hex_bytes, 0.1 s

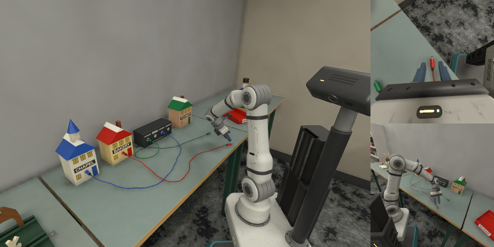R 287 615 1096, 55 81 20, 33 0 -94, 32. Base. Camera 673, 1 42 91, 100 -2 0

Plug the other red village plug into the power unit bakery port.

8037F68407EF800817B59800800800
